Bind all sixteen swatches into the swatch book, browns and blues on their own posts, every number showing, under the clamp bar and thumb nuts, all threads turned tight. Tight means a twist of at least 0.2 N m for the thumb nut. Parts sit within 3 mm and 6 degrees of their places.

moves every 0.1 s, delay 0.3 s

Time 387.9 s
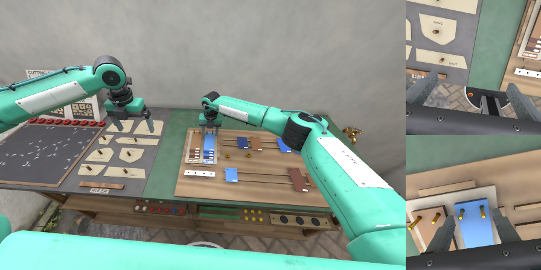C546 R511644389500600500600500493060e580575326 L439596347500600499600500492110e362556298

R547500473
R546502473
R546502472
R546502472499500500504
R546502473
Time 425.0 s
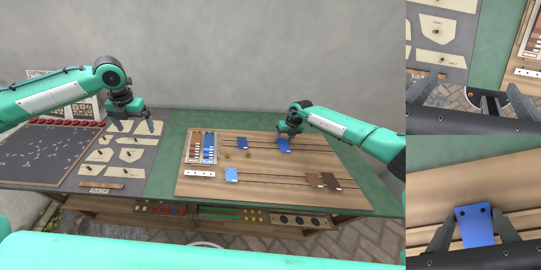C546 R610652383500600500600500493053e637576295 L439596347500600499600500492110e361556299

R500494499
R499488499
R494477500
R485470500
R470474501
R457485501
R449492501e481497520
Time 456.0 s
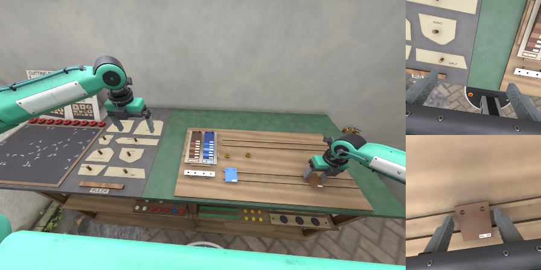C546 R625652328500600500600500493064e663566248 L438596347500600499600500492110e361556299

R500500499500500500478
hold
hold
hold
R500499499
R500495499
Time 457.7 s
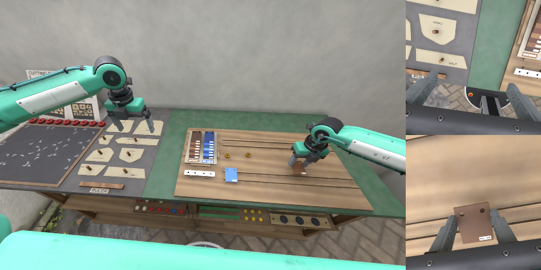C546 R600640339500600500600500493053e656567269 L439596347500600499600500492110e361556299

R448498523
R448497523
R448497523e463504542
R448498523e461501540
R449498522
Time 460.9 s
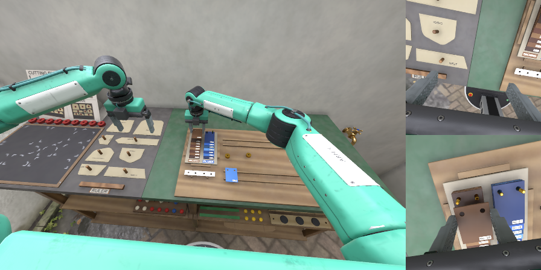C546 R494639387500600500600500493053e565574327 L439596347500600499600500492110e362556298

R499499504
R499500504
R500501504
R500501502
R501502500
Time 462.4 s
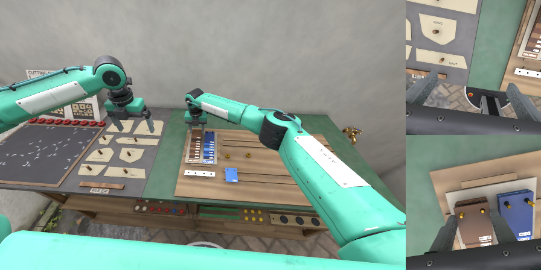C546 R493645391500600500600500493053e560577326 L439596347500600499600500492110e362556298

R501500499500500500507
hold
hold
hold
hold
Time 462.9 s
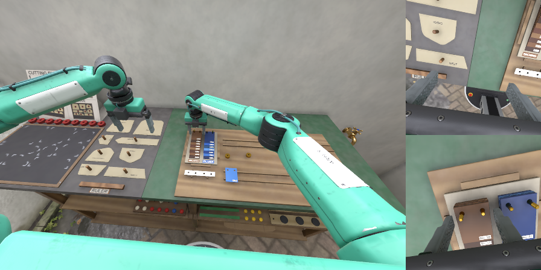C546 R493646391500600500600500493060e559578326 L439596347500600499600500492110e362556298

R501490499
R502482497
R509478488
R516480477
R525487467
R529495460500500500504
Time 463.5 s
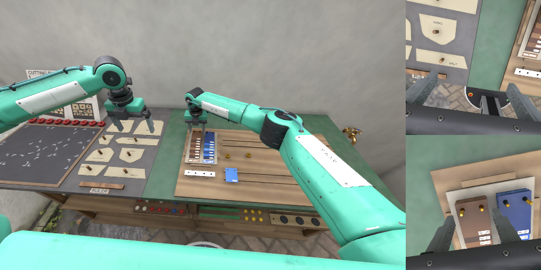C546 R494641389500600500600500493060e564575327 L439596347500600499600500492110e362556298

R531501457
R531503456
R531503456
R532503455
R531503456
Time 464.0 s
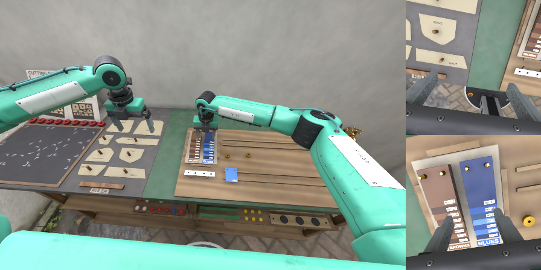C546 R508638370500600501600500493064e589574324 L439596347500600499600500492110e362556298

R531503456
R531503457
R531505457
R528510461
R523514467e525504483
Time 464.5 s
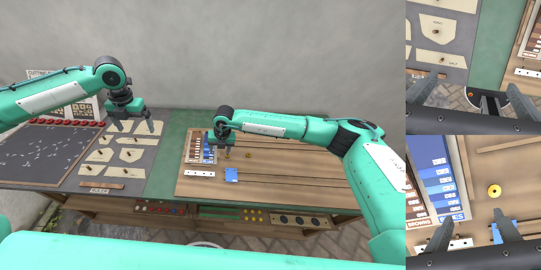C546 R524640348500600501600500493064e612576315 L439596347500600499600500492110e361556298

R515515478
R508513489
R503508496
hold
hold
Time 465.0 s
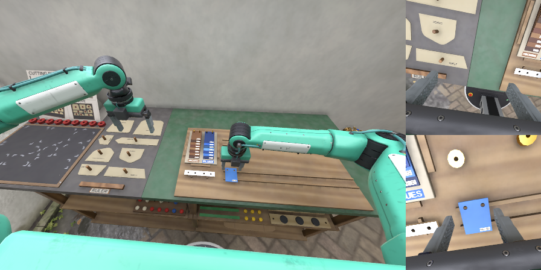C546 R534646334500600500600500493064e623578308 L439596347500600499600500492110e361556299

R500499498
R500500498
R500505498
R501510498
R501511499
R501509499
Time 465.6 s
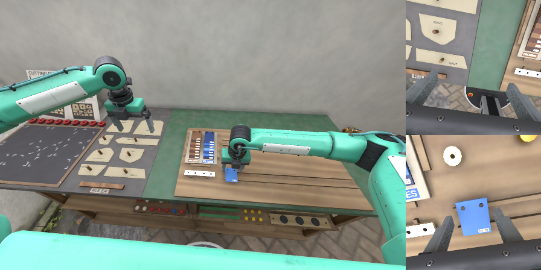C546 R534647334500600500600500493064e623579307 L439596347500600499600500492110e361556299

R501505499
R501502499
hold
R500500499500500501478
hold
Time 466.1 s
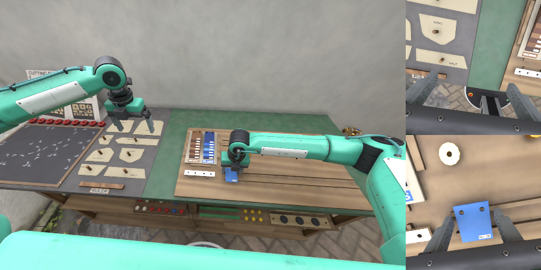C546 R534652333500600500600500493064e622581307 L439596347500600499600500492110e361556299

R501500499500500500500
hold
R501499499
R500494499
R500487499
R499476501
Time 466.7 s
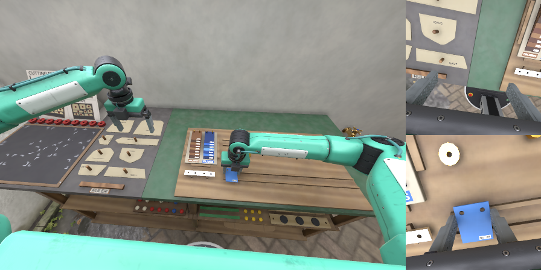C546 R534652333500600500600500493053e623582307 L439596347500600499600500492110e361556299

R498468505
R492468520
R485477536
R480488547
R478495550e466494521
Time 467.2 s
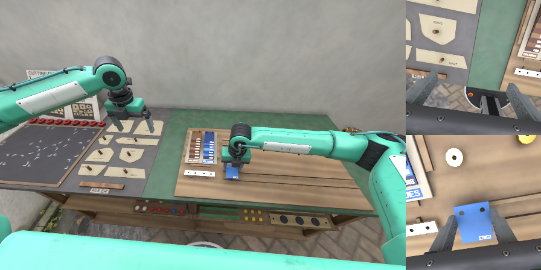C546 R533642335500600500600500493053e621576309 L439596347500600499600500492110e361556299

R479498550
R479499551
R479499551
R479499550
R482501544
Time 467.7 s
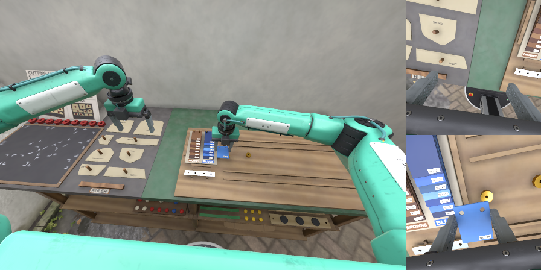C546 R522637360500600499600500493053e604573319 L439596347500600499600500492110e362556298

R485503536
R490504524
R495505513
R500504505
hold
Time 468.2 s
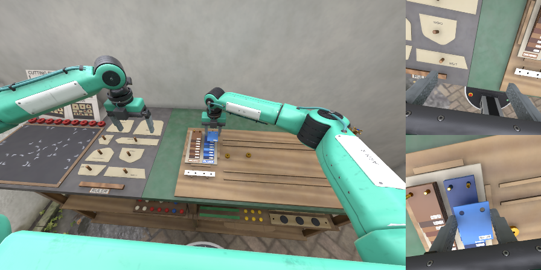C546 R512638383500600499600500493053e585573325 L439596347500600499600500492110e362556298

hold
hold
hold
hold
hold
R500499500
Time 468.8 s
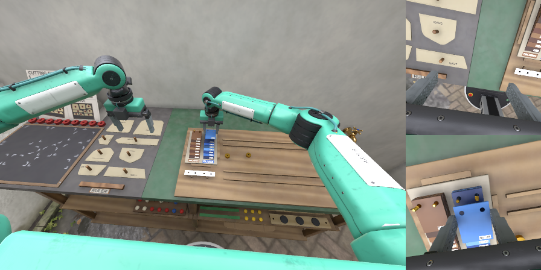C546 R511639386500600500600500493053e583574325 L439596347500600499600500492110e362556298

R500499503
R499499504
R499499505
R499500505
R500500504
R500501502
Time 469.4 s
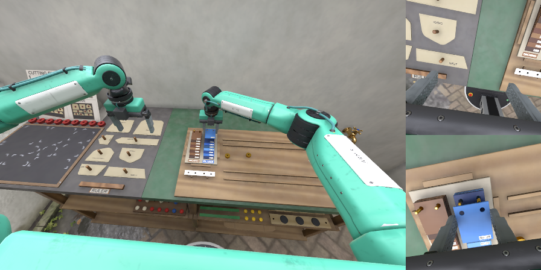C546 R511640388500600500600500493053e581574326 L439596347500600499600500492110e362556298

R500502501
R500503500
R501504499
R501505499
R502505499
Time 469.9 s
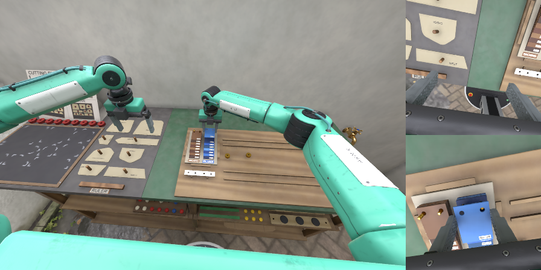C546 R510641389500600500600500493053e579574326 L439596347500600499600500492110e362556298

R501505499
R501505499
R501505498
R501505498
R501504499
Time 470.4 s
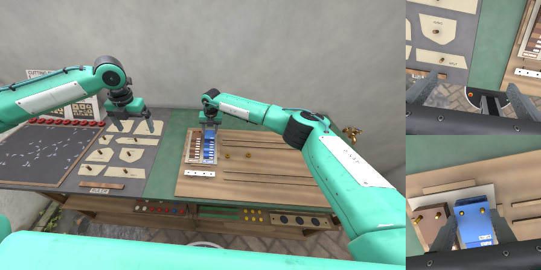C546 R510644389500600500600500493053e579576326 L439596347500600499600500492110e362556298

R501502499500500500510
R501500499500500500507
hold
hold
hold
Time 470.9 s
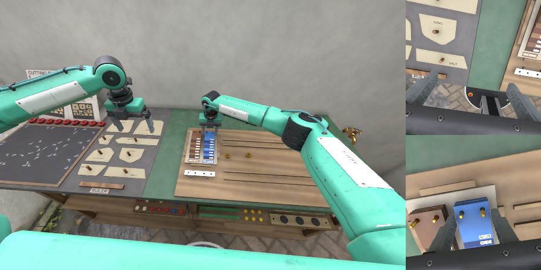C546 R510646389500600500600500493060e578577325 L439596347500600499600500492110e362556298

hold
R501491499
R500483498
R499479493
R498481487500498500500
R497485481500492500500
R496492476500485500500
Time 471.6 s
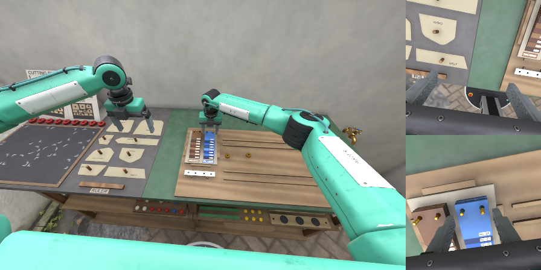C546 R510642389500600500600500493060e580575326 L439596347500600499600500492110e362556298

R495497473500481500500
R494499473500480500500
R495499473500481500500
R495500473499481500484
R494500473499481500500
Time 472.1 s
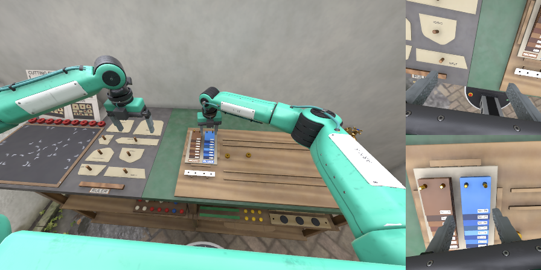C546 R508637378500600501599500515060e586573325 L439596347500600499600500492110e362556298

R494500473499481500500
R495499473500481500500
R495499473500481500500
R495500473500480500500
R494500473499480500500
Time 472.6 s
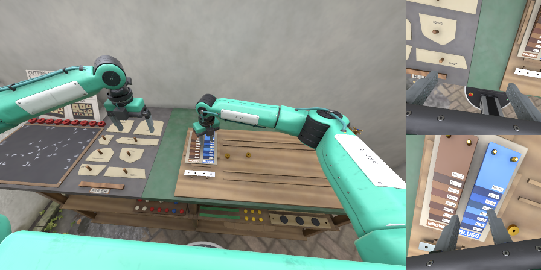C546 R505637364500600500587500549044e589573324 L439596347500600499600500492110e362556298

R494500473499481500500
R495500473500481500500
R495500473500481500500
R495501473499481500500
R495503473499481500500
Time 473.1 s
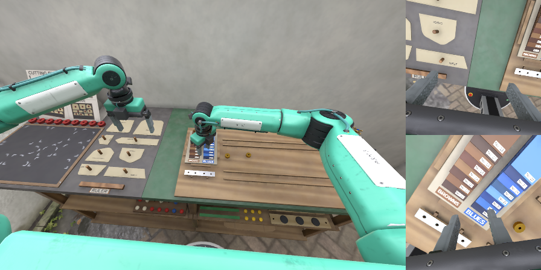C546 R501638351500600500565500576044e591573324 L439596347500600499600500492110e362556298

R495505474500481500500
R495509475500481500500
R496512478500481500500
R497514486499481500500
R499513492500482501500
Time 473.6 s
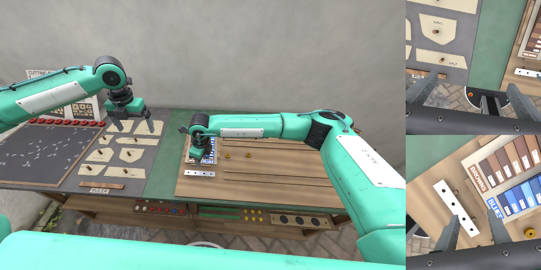C546 R499640337500600501534499594044e590574324 L439596347500600499600500492110e362556299

R500508497500488501500
R501502498
hold
hold
R502507498
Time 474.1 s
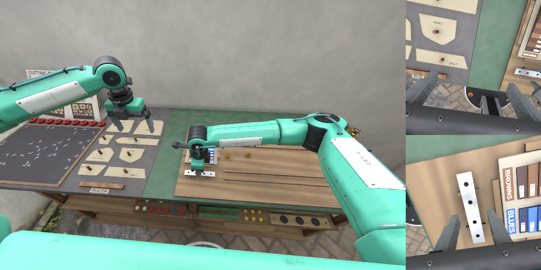C546 R497646332500600500507500600044e590576324 L439596347500600499600500492110e362556299

R502514498
R502514498
R501509498
R501505498
R501502499
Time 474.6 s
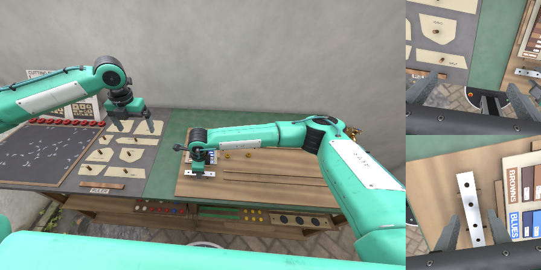C546 R498650332500600500507500600044e590578323 L439596347500600499600500492110e362556299

hold
hold
R500499499500500500468
hold
hold
hold
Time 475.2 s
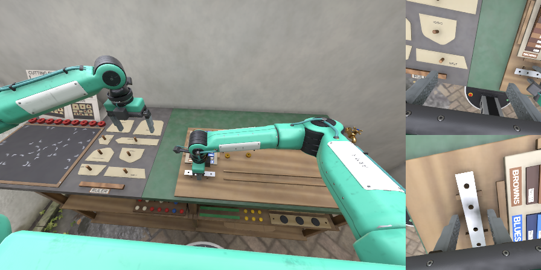C546 R498652332500600500507500600044e590579323 L439596347500600499600500492110e362556299

R501498499
R501494499
R501487499
R501476501
R502467505
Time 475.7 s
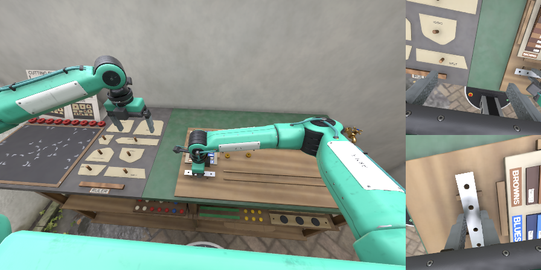C546 R498651332500600500507500600023e590579323 L439596347500600499600500492110e362556299

R503469522
R504476539
R504487550
R504495555
R505499556
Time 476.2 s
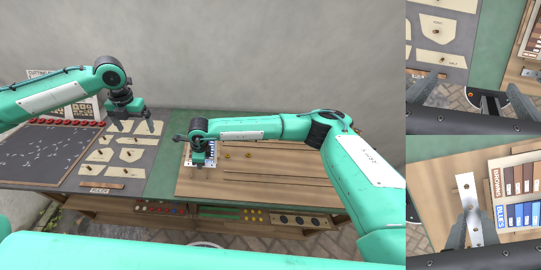C546 R498638341500600500507500600023e590571325 L439596347500600500600500492110e362556299

R505499555
R505499555
R505499554
R504501548
R504502540
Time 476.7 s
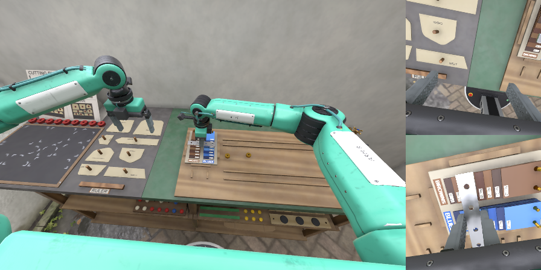C546 R500637370500600499507501600023e582570326 L439596347500600499600500492110e362556298

R503504526
R502505514
R501504505
hold
hold
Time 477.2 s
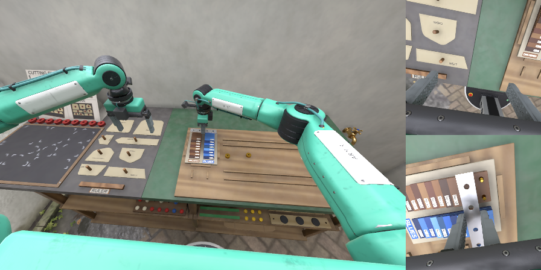C546 R501638388500600500507500600023e572571327 L439596347500600499600500492110e362556298

hold
R501499500
R501499502
R501499504
R501499505
R500499505
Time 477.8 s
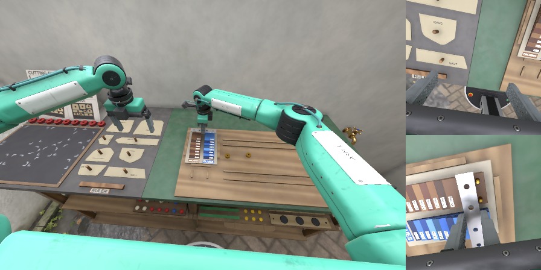C546 R501639389500600500507500600023e571571327 L439596347500600499600500492110e362556298

R500500504
R501500503
R502501502
R501502501
R501504500
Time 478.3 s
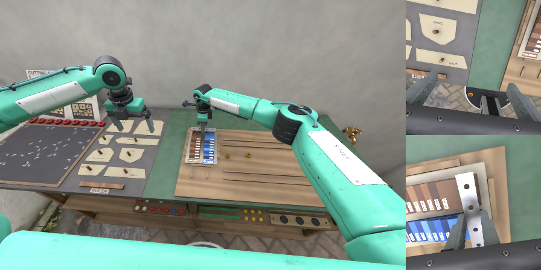C546 R501639392500600500507500600023e569571327 L439596347500600499600500492110e362556298

R501504499
R501504499
R501505498
R501505498
R501505498
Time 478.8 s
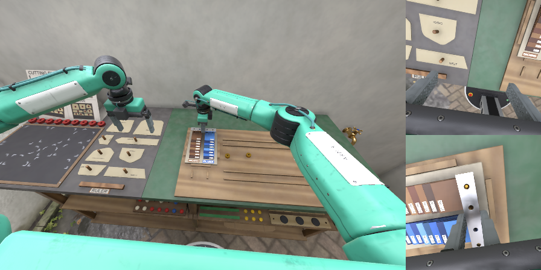C546 R501641393500600500507500600023e568573327 L439596347500600499600500492110e362556298

R500505499
R500504499
R501502499500500500510
R501500498500500500509
hold
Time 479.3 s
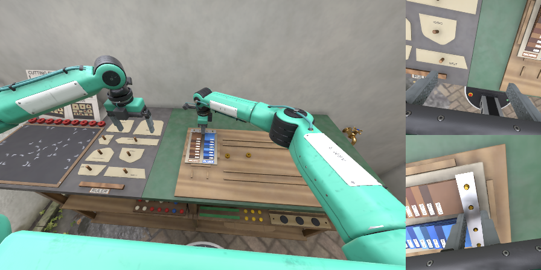C546 R501645393500600500507500600023e567574327 L439596347500600499600500492110e362556298

hold
hold
hold
R501491499
R502483498
R505480494
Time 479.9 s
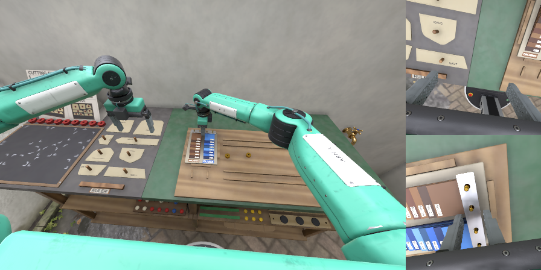C546 R501645393500600500507500600032e567574327 L439596347500600499600500492110e362556298

R510483488500501500500
R515487483500507500500
R517493480500514501500
R518498479500517501500
R518499479500518500512
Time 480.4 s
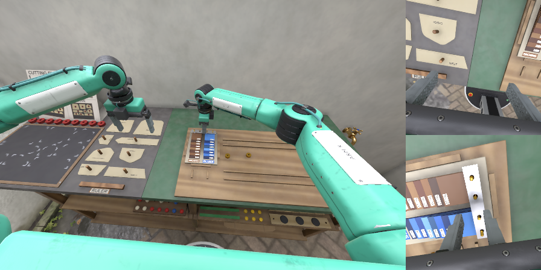C546 R505637389500600500511500599032e575570327 L439596347500600499600500492110e362556298

R518500479499518500500
R517500479499518500500
R518500478500518500500
R518499479500517500500
R519500479500518500500
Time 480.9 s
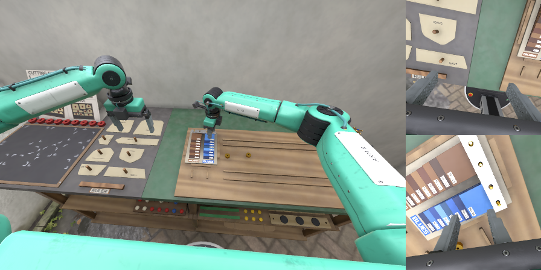C546 R514637378500600500542500591044e590570324 L439596347500600499600500492110e362556298

R518500479499518500500
R518501479499517500500e519499493
R518501479500517500500
R518503479500518500500
R517506479500518500500
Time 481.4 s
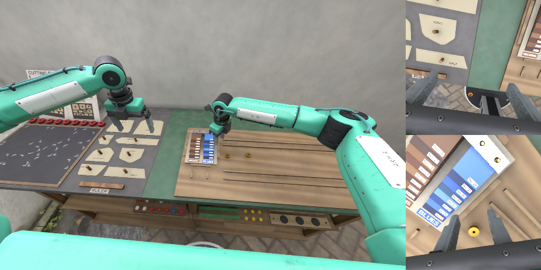C546 R523638368500600500569500573044e603570320 L439596347500600499600500492110e361556298

R516510482500518500500
R514513484500518500500
R509515489499517500500
R504514494500516500500
R502508498500510500500
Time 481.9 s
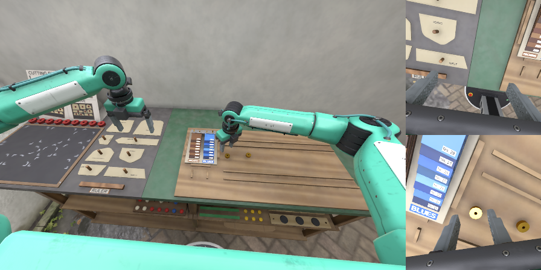C546 R531642359500600500589500546044e613573315 L439596347500600499600500492110e361556298

R501502499500504500500
hold
R501499499
R501501499
R501507499
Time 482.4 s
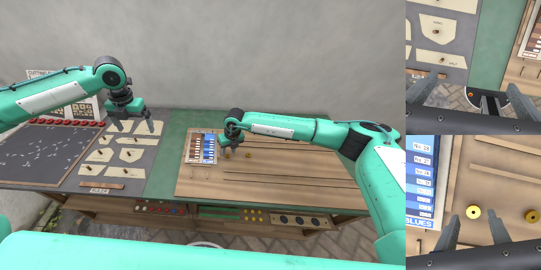C546 R532646357500600500595500532044e614575314 L439596347500600499600500492110e361556298

R500512499
R500512499
R500509499
R501505499
R501502499
